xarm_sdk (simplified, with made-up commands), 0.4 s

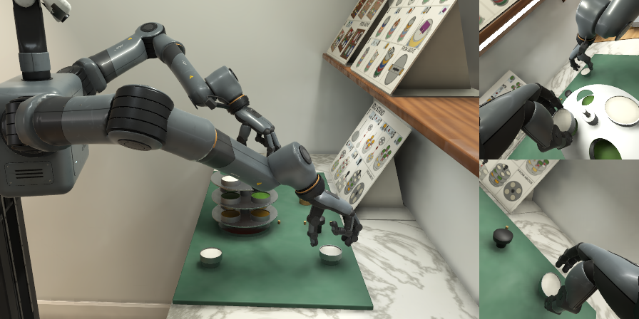R 699 -249 71, 0 0 -100, 100 0 0, 59, tips 16 8 124, 27 84 125, 6 84 125, -13 40 67. L 578 6 191, 0 0 -100, -87 50 0, 43, tips 18 -17 123, 26 -77 125, 6 -76 124, -14 -43 56. Base. Camera 344 -1139 561, 15 94 -31, 99 -16 0
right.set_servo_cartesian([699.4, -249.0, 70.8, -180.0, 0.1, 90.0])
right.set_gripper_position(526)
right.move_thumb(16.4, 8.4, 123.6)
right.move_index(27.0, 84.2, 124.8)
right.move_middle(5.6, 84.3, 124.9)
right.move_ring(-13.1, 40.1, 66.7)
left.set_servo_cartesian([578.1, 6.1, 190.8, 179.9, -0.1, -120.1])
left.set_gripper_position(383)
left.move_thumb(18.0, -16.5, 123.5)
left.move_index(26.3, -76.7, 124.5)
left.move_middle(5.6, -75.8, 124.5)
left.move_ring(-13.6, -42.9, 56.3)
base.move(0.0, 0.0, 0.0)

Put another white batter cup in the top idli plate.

right.set_servo_cartesian([699.4, -249.0, 70.9, -180.0, 0.1, 90.0])
right.set_gripper_position(528)
right.move_thumb(16.5, 7.8, 123.6)
right.move_index(27.4, 84.3, 124.8)
right.move_middle(5.6, 84.5, 124.9)
right.move_ring(-13.2, 40.1, 66.5)
left.set_servo_cartesian([579.7, 6.8, 178.5, 179.5, -1.0, -120.1])
left.set_gripper_position(253)
left.move_thumb(19.5, -37.9, 119.3)
left.move_index(25.3, -65.3, 122.6)
left.move_middle(5.6, -65.3, 121.6)
left.move_ring(-13.5, -43.1, 56.3)
base.move(0.2, 0.0, 0.0)
